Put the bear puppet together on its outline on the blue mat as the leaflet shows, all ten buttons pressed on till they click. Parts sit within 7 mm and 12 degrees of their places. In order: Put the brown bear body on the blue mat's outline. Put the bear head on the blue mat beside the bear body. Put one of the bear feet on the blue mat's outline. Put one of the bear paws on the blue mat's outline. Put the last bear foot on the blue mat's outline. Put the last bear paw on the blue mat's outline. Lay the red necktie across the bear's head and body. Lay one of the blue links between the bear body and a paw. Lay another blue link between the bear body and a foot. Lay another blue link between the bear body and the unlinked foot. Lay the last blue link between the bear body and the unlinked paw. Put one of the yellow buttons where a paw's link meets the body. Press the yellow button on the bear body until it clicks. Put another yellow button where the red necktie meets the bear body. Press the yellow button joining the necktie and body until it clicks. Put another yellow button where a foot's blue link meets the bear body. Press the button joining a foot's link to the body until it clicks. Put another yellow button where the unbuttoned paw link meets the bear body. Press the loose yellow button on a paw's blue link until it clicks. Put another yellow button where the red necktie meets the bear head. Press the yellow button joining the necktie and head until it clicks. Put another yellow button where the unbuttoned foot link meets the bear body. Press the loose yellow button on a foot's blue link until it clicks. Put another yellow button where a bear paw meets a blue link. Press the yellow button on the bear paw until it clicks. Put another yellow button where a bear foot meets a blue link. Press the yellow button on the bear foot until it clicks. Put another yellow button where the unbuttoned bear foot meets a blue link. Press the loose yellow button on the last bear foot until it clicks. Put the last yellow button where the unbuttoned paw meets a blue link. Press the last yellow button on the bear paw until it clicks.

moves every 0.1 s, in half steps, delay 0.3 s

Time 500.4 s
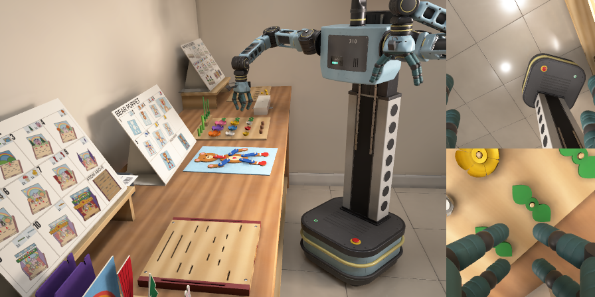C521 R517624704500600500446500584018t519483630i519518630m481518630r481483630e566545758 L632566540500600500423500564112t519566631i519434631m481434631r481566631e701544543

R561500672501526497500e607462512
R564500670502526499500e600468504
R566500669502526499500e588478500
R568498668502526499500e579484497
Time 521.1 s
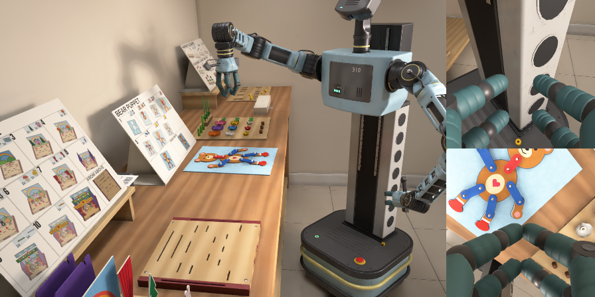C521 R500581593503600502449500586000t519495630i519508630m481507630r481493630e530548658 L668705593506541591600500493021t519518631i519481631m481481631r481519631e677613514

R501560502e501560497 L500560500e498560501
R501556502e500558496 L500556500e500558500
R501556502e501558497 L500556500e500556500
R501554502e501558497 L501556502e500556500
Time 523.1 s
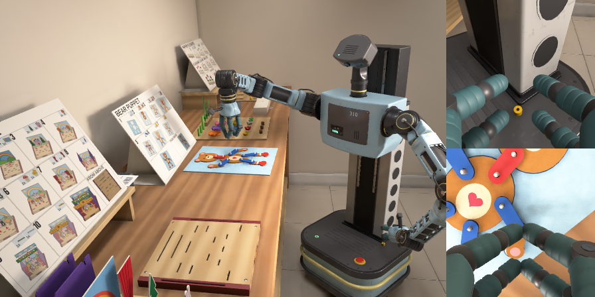C521 R500621593503600502449500586000t519495630i519508630m481507630r481493630e530589658 L668745593506541591600500493021t519518631i519481631m481481631r481519631e678654513

L501528521
L500540529
L500556538500500500500
L500566545
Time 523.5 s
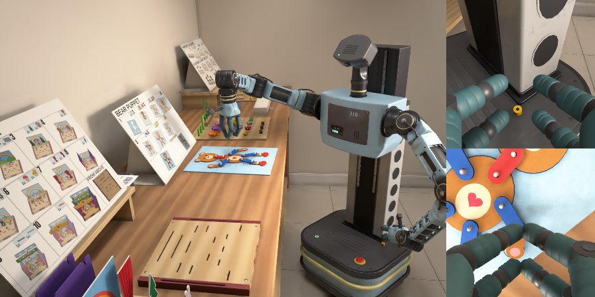C521 R500622593503600502449500586000t519495630i519508630m481507630r481493630e530589658 L668747593506541591600500493021t519518631i519481631m481481631r481519631e677655513

L500566548
L500560545
L500548533
L501534523
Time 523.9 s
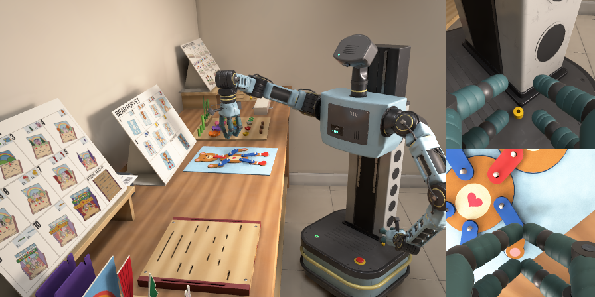C521 R500622593503600502449500586000t519495630i519508630m481507630r481493630e530589658 L668754599506540591600500493021t519518631i519481631m481481631r481519631e675662519

L500520514
L500512507
hold
hold
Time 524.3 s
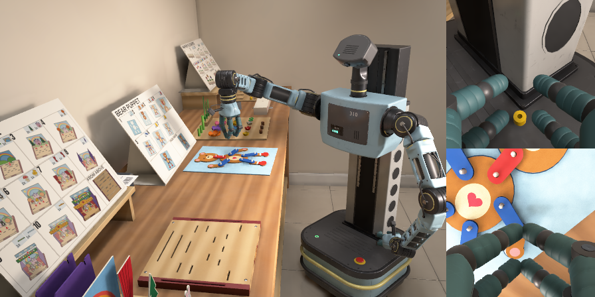C521 R500622593503600502449500586000t519495630i519508630m481507630r481493630e530589658 L668763605506540591600500493021t519518631i519481631m481481631r481519631e673670527

R501500502
hold
hold
hold
hold
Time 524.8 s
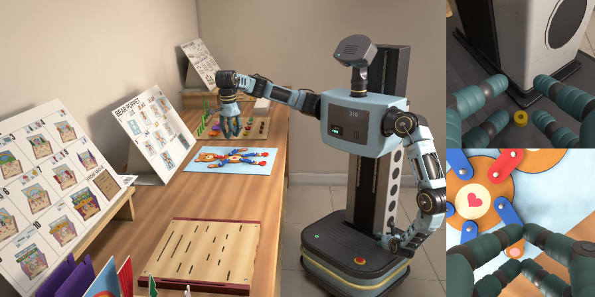C521 R500622593503600502449500586000t519495630i519508630m481507630r481493630e530589658 L668764606506541591600500493021t519518631i519481631m481481631r481519631e672671528

hold
hold
hold
L500506504
L501512509
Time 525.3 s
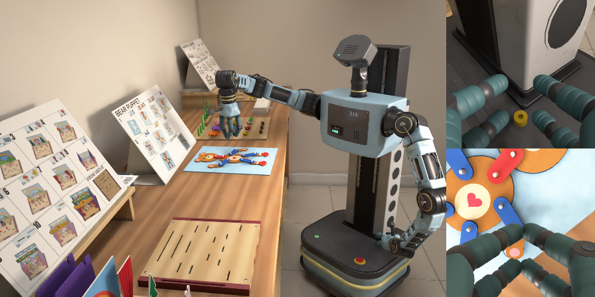C521 R500622593503600502449500586000t519495630i519508630m481507630r481493630e530590658 L668764605506541591600500493021t519518631i519481631m481481631r481519631e672671528

L500518512
L500518512
L500516507
L500510504
L501506502
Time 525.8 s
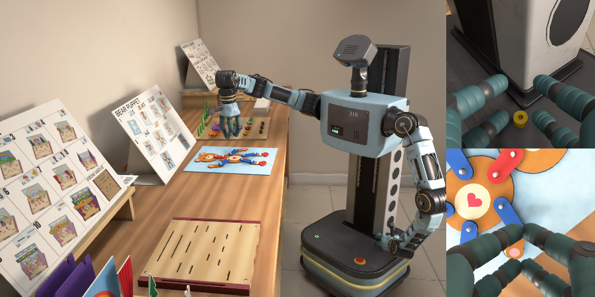C521 R500622593503600502449500586000t519495630i519508630m481507630r481493630e530590658 L668766607506541591600500493021t519518631i519481631m481481631r481519631e672672530

hold
hold
hold
hold
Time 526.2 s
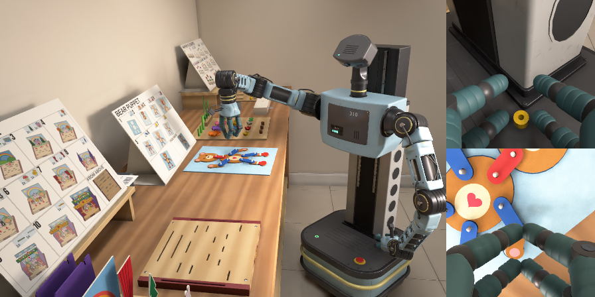C521 R500622593503600502449500586000t519495630i519508630m481507630r481493630e530590658 L668768607506541591600500493021t519518631i519481631m481481631r481519631e671674532

L500500500t500495500i500504500m500504500r500495500
hold
Lr500494500
Lt500495500i500504500m500504500r500494500
Lt500495500i500504500m500504500r500494500
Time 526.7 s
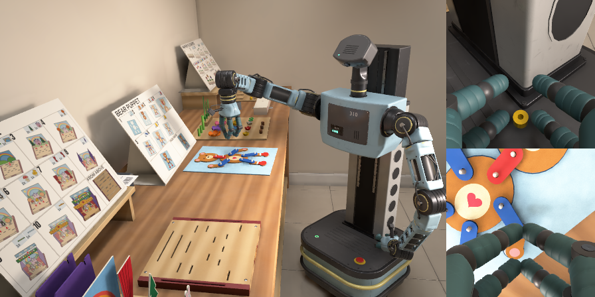C521 R500622593503600502449500586000t519495630i519508630m481507630r481493630e530590658 L668768607506541591600500493017t519516631i519483631m481483631r481517631e671674532

Lt500495500m500499500r500499499
Lt500495500i500504500m500499500r500500499
Lt500495500i500504500
Lt500496500
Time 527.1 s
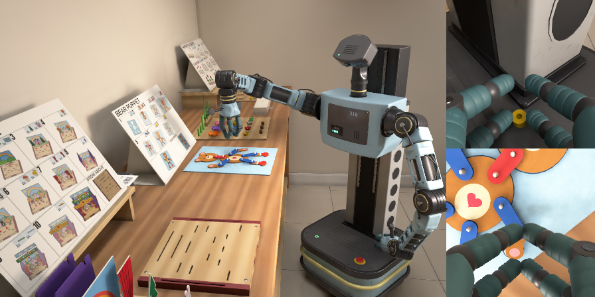C521 R500622593503600502449500586000t519495630i519508630m481507630r481493630e530590658 L668768607506541591600500493007t519510631i519487631m481485631r481512632e671674532

Li500504500
Li500504500
Li500505500
L500498500t500498499i500502499m500503499r500498499
L500494500t500496498i500504497m500506498r500495498
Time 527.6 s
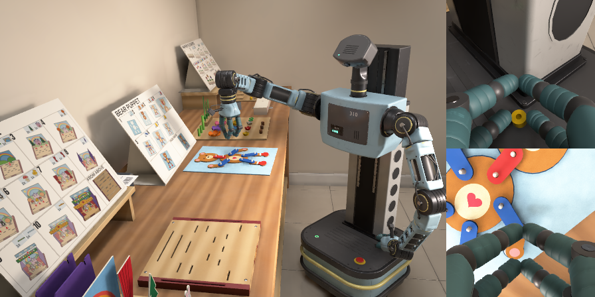C521 R500622593503600502449500586000t519495630i519508630m481507630r481493630e530590658 L668768607506541591600500493000t519505631i519491631m481484631r481513631e671674532

L501490497i500504497
L500482496i500505498r500495499
L500474493
L501470490
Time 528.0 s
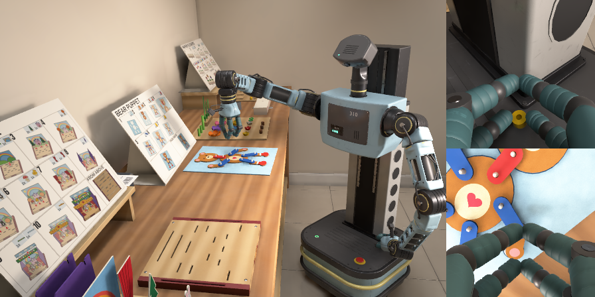C521 R500622593503600502449500586000t519495630i519508630m481507630r481493630e530590658 L668767607506541591600500493000t519505631i519492631m481485631r481512631e671674532

L501472490
hold
hold
Li500504498
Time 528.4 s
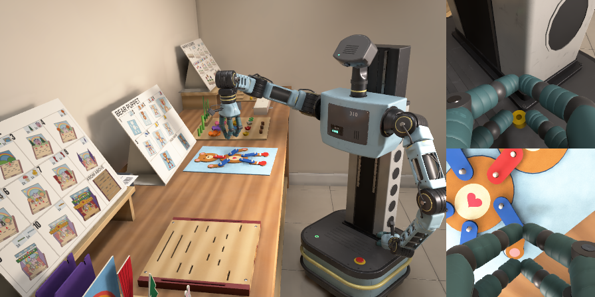C521 R500622593503600502449500586000t519495630i519508630m481507630r481493630e530590658 L668764606506541591600500493000t519505631i519492631m481485631r481512631e672671528

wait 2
R503498501 L500498500
R503492501e501494497 L500492500e497494499
R501482502e501484497 L500482500e497484499
R501470502e501472497 L500472500e498472501
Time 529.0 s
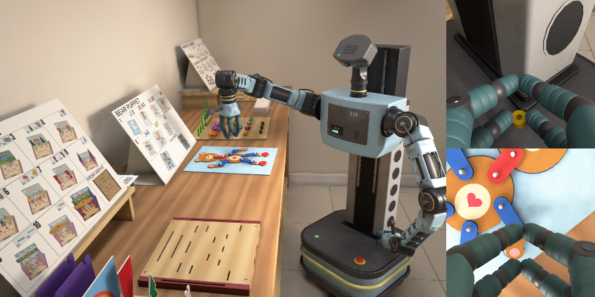C521 R500622593503600502449500586000t519495630i519508630m481507630r481493630e530590658 L668762605506541591600500493000t519505631i519492631m481485631r481512631e673669526

R501458502e501460497 L501460502t500498499e499460503
R501448502e501450497 L501448502e500450500
R501438502e501442494 L501438502i500503498e502442496
R501432502e503440493 L500432500e502436492
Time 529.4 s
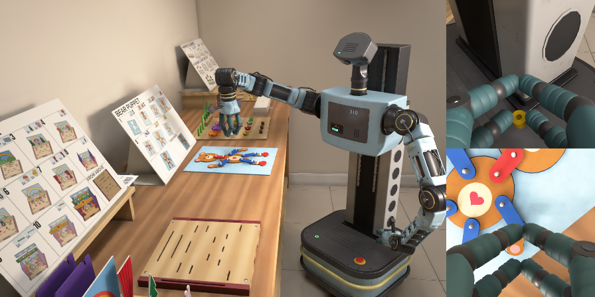C521 R500619593503600502449500586000t519495630i519508630m481507630r481493630e530587658 L668759605506541591600500493000t519505631i519492631m481485631r481512631e673667526

R501434502e501442494 L500436500e501440494
R501438502e501444497 L500440500e499442498
R501440502e501442497 L500440500e499442498
R503444501e501444497 L500444500e498444501
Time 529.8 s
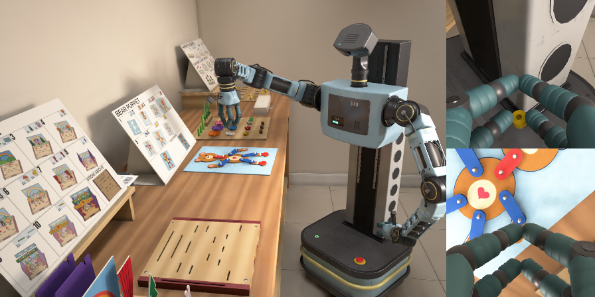C521 R500609593503600502449500586000t519495630i519508630m481507630r481493630e531579658 L668749605506541591600500493000t519505631i519492630m481485631r481512631e673658525

R503442501e501444497 L501444502e500444500
R503444501e501446497 L501446502e499446503
R501442502e501444497 L501444502e500444500
R501444502e501446497 L500444500e498446501
